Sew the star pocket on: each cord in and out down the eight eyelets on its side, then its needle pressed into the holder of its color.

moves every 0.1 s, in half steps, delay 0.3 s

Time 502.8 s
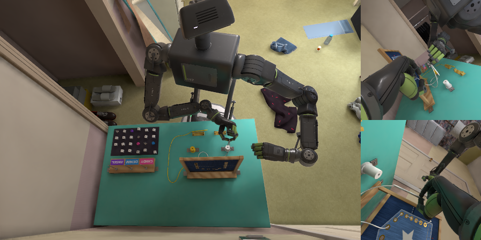C565 R526759334504515401600500505000t517538606i519552608m507545563r490543556l478542551e425750378 L554758321438577517574564480005t518468606i518438608m506457574r490460566l479461560e615734376

hold
R500498497
hold
hold
hold
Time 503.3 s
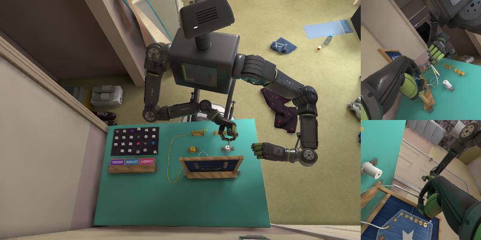C565 R526759334505516401600500505000t517538606i519552608m507545563r490543556l478542551e425750378 L554758321438577517574564480005t518468606i518438608m506457574r490460566l479461560e615734376

hold
hold
hold
hold
hold
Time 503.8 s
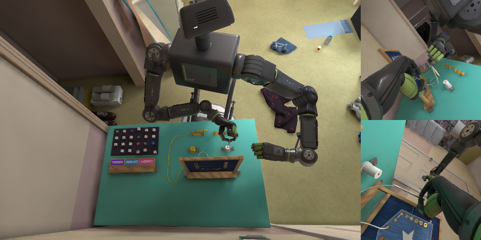C565 R527758333505516401600500505000t517538606i519552608m507545563r490543556l478542551e425750378 L554758321438577517574564480005t518468606i518438608m506457574r490460566l479461560e615734376

hold
hold
hold
hold
hold
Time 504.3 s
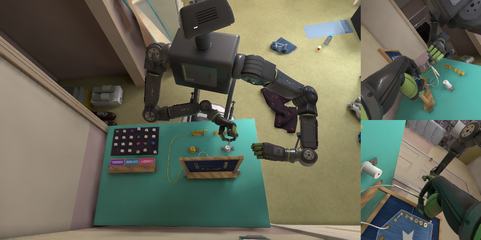C565 R527758333505516401600500505000t517538606i519552608m507545563r490543556l478542551e425750378 L554758321438577517574564480005t518468606i518438608m506457574r490460566l479461560e615734376

hold
R498514503500500497500
R498532506501500496500
R497542508501500496500
R498538506501500496500
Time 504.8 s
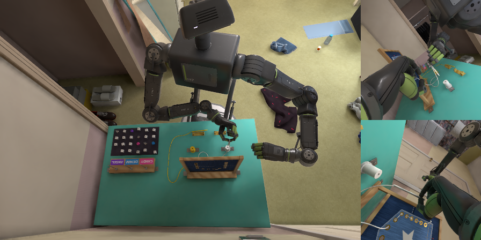C565 R527759333505516401600500505000t517538606i519552608m507545563r490543556l478542551e425750378 L554758321438577517574564480005t518468606i518438608m506457574r490460566l479461560e615734376

R499532504
R499524504501500498500
R499518502
R499516502
R499508502
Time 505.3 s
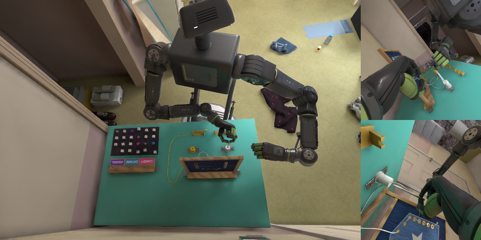C565 R527769334505516401600496504000t517538606i519552608m507545563r490543556l478542551e425755384 L554757321438577517574564480005t518468606i518438608m506457574r490460566l479461560e615734376

hold
hold
hold
R497508500e502498497
R496518499
R497518500
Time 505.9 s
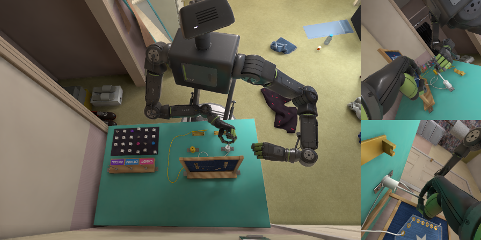C565 R527772334505516401600496504000t517538606i519552608m507545563r490543556l478542551e425756385 L554757321438577517574564480005t518468606i518438608m506457574r490460566l479461560e615734376

R497516500
R497510500
R497508500
R499506502
R499506502
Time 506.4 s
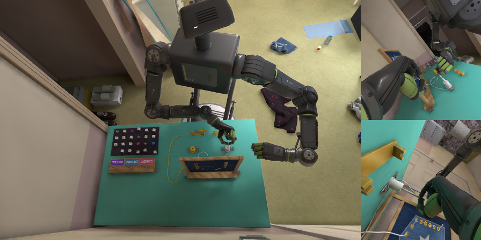C565 R526776334505516401600496504000t517538606i519552608m507545563r490543556l478542551e425756387 L554758321438577517574564480005t518468606i518438608m506457574r490460566l479461560e615734376

hold
hold
hold
R497498500500500500500
hold
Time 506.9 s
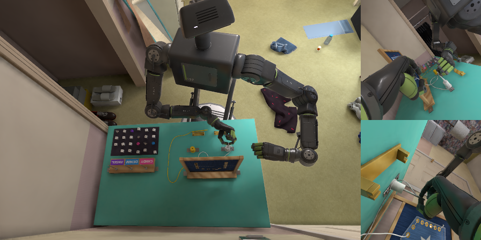C565 R527777334505516401600496505000t517538606i519552608m507545563r490543556l478542551e425757387 L554757321438577517574564480005t518468606i518438608m506457574r490460566l479461560e615734376

hold
hold
R499498502
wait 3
Rt502510495i502490494
Rt501506497i501495496m499500503r500499502l500499501
Rt501499500i500504499m499499506r500499504l501499503
Rt501494502i499509500m499499510r500498505l501498507
Rt501493502i499509500r500499504l500499505
Rt500494501m500500505l500499503
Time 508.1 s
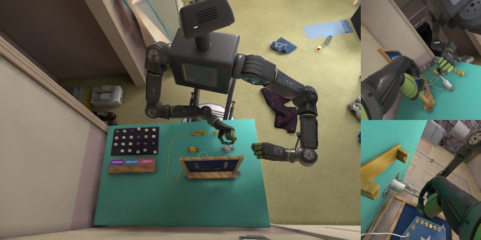C565 R527777334505516401600496504000t517538606i519552608m506545564r490542557l478541551e426757387 L554757321438577517574564480005t518468606i518438608m506457574r490460566l479461560e615734376

Rt500498499m500500502r500500502l500500502
Rr500500502
Rm500500501
Rr500500502l500500501
R498498503 L496496502
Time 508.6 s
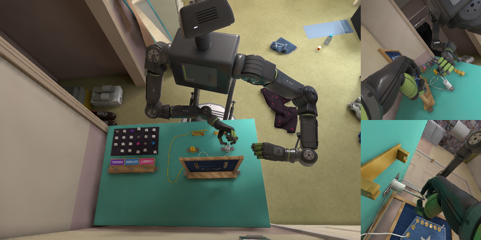C565 R527777334505516401600496504006t518532607i518562608m506543574r490541563l478539558e425757387 L554758321438577517574564480005t518468606i518438608m506457574r490460566l479461560e615734376

R496498517r500500502 L493486503498504499500
R495494528r500499501l501500501 L489476505495508497500
R497486532r500499501 L485466507492510497500
R496474529 L481462509492512497500
R493458517503502500500 L477456508491516496500
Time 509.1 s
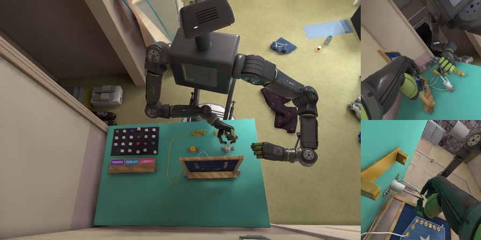C565 R526777336505516401600496504006t518532606i518562608m506543574r490541565l478539559e425757388 L553756321439577517574563478005t518468606i518438608m506457574r490460566l479461560e615734376

R484452498507506497500 L473450510490518493500
R466468478515514493500e487488488 L468448517490520493500
R445492463525522489500e479490495 L465450522489522492500
R428504453533530484500e473492503 L461452524489522492500
R417508451537534482500e468490507 L457454526490522493500
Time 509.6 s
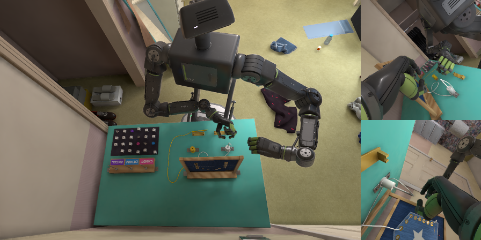C565 R522768339501522403600493499006t518532606i518562608m506543574r490540566l479539560e422756388 L547743324446582519572556460005t518468606i518438608m506457574r490460566l479461560e616729369

R410506453538536481500e467488506 L454460531490522493500
R407504455540538479500e464486506 L451466531490522493500
R403500460541538477500e464484506 L448472532491522491500
R402496465540540475500e462480505 L445478532491522491500
R402492469540542472500e460478504 L444482534493522493500
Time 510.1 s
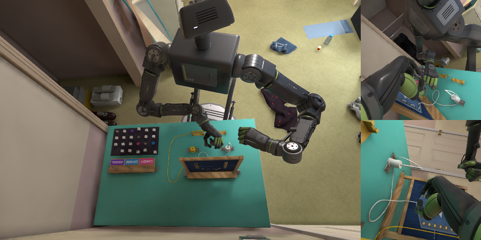C565 R502771327481552417593484468006t518532606i518562608m506543574r490540566l479539560e415754389 L537733331456588521566547442005t518468606i518438608m506457574r490460566l479461560e615725360

R401484474539542469500 L444484534493522493500
R403476477539542466500 L442488533493522493500
R407466483537540465500 L441494534493520493500
R413456487535540461500 L443498535491520491500
R418448491532540459500 L444500537491520491500
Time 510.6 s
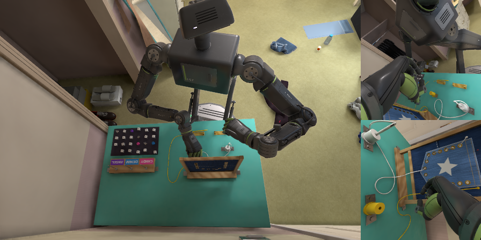C565 R472769319476587457566482427006t518532606i518562608m506543574r490540566l479539560e401747391 L521729340469593522554536424005t518468606i518438608m506457574r490460566l479461560e600728343

R423440491530538455500 L443504538491522491500
R427430492525536451500e460464515 L443508538491522491500
R430422494522534449500 L446514538490520490500
R435416498517534448500 L452522537488518489500
R439412503514532449500 L454528536488518489500e443490474
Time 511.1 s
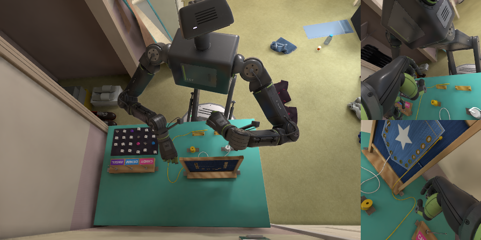C565 R451755317505599489528488405006t518532606i518562608m506543574r490540566l479539560e391738395 L506730350482596520540525412005t518468606i518438608m506457574r490460566l479461560e580731330

R444410507510530448500 L457532536490518490500e446486476
R444410509507528449500 L462538532490518490500e446498486
R445412515506526450500 L466544530489516492500
R446412520506526453500 L470548525490516493500
R448414524505526455500 L474550523492514494500
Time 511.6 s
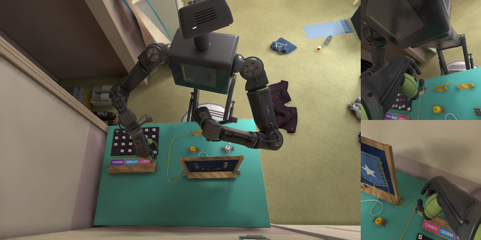C565 R438734317545589493497494400006t518532606i518562608m506543574r490540566l479539560e384733401 L495738358494599512527513405005t518468606i518438608m506457574r490460566l479461560e566730325

R450416528504524456500 L480552520492512497500e472512505
R451416534504522456500 L483554517493512500500e484500498
R455416539503522458500 L487550515494510501500e490500500
R460418543502520460500 L489546512494508501500
R467424546504518463500 L493540510497506500500
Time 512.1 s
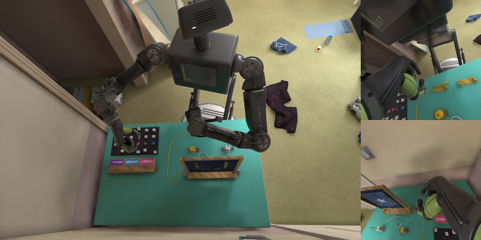C565 R424709323576562482473505404006t518532606i518562608m506543574r490540566l479539560e378729411 L488752364501600504514504401005t518468606i518438608m506457574r490460566l479461560e554733325

R473434545503514468500 L496534509499506502500
R483448534502510477500 L497526508498504503500
R491466523502506484500 L498520503499504502500
R497482510
R500494503501502498500 L502502501
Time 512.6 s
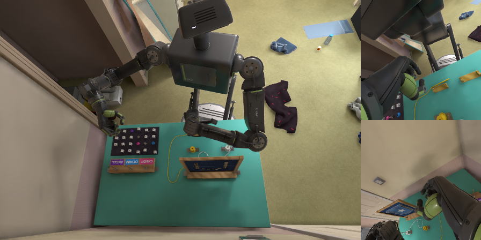C565 R414689334589534469462519410006t518532606i518562608m506543574r490540566l479539560e374725422 L485763367501600501506501400005t518468606i518438608m506457574r490460566l479461560e552736327

hold
hold
hold
hold
hold
R506498502 L504498501
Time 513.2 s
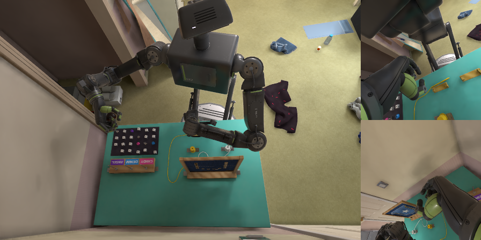C565 R413685336590530467460522411006t518532606i518562608m506543574r490540566l479539560e374724425 L484766367500600501505500400005t518468606i518438608m506457574r490460566l479461560e551737327

R509498501 L506498499
hold
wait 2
L503518502
L505540503
L506564502499500502500
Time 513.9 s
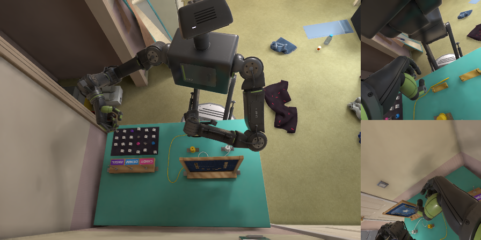C565 R414686336590530467460522411006t518532606i518562608m506543574r490540566l479539560e374724424 L485765367500600501505501400005t518468606i518438608m506457574r490460566l479461560e552737327

L506580502
L506586502
L506580502
L505562503
L505542503
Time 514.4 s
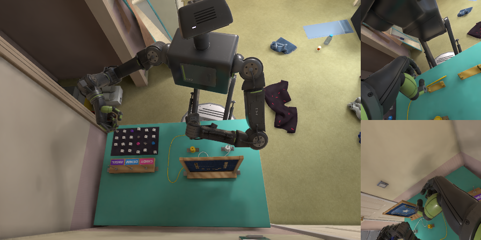C565 R414686336590530467460522411006t518532606i518562608m506543574r490540566l479539560e374724424 L485779367500600500505500400005t518468606i518438608m506457574r490460566l479461560e555742331

L503520502
hold
hold
hold
hold
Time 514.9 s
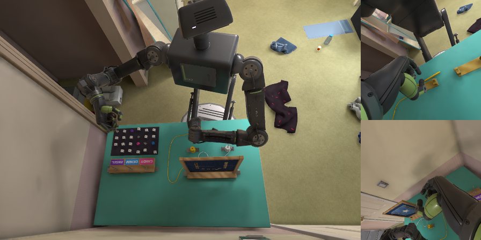C565 R414685336590530467460522411006t518532606i518562608m506543574r490540566l479539560e374724424 L486794368500600500505500400005t518468606i518438608m506457574r490460566l479461560e557746335

L500504500508500496500
L497514500514500490500
L496522502513500492500
L499526502
L502516501501500498500
L503504502
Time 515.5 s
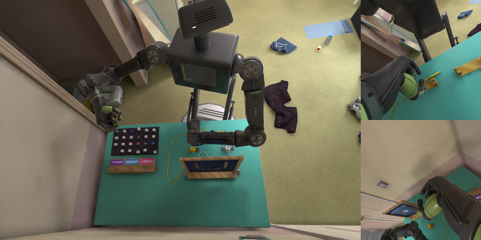C565 R414686336590530467460522411006t518532606i518562608m506543574r490540566l479539560e374724424 L485796368504600507505506400005t518468606i518438608m506457574r490460566l479461560e555747336

hold
hold
L503500500
L503504500
L502508501
L502508501
